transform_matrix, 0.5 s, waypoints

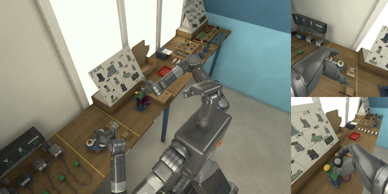R 522 -99 197, 56 25 -79, 40 -92 0, 35, tips 15 21 124, 24 71 125, 7 71 125, -10 43 56, -22 42 51. L 440 303 214, 49 -59 -64, -77 -64 0, 96, tips 15 12 123, 21 -106 124, 4 -106 125, -13 -107 122, -28 -104 102. Base. Camera -135 555 1145, 47 -48 -74, -73 -68 -2
right matrix: 0.722 0.403 0.562 0.522 0.317 -0.915 0.249 -0.099 0.615 -0.002 -0.789 0.197; gripper: 0.035; thumb: 0.015 0.021 0.124; index: 0.024 0.071 0.125; middle: 0.007 0.071 0.125; ring: -0.010 0.043 0.056; little: -0.022 0.042 0.051
left matrix: 0.414 -0.767 0.490 0.440 -0.492 -0.642 -0.588 0.303 0.766 0.003 -0.643 0.214; gripper: 0.096; thumb: 0.015 0.012 0.123; index: 0.021 -0.106 0.124; middle: 0.004 -0.106 0.125; ring: -0.013 -0.107 0.122; little: -0.028 -0.104 0.102
base: 0.000 0.000 0.000

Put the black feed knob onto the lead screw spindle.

right matrix: 0.723 0.404 0.560 0.522 0.317 -0.915 0.250 -0.099 0.614 -0.003 -0.790 0.188; gripper: 0.020; thumb: 0.018 0.043 0.118; index: 0.023 0.059 0.123; middle: 0.006 0.060 0.121; ring: -0.010 0.044 0.055
left matrix: 0.414 -0.767 0.491 0.440 -0.493 -0.642 -0.588 0.303 0.766 0.002 -0.643 0.214
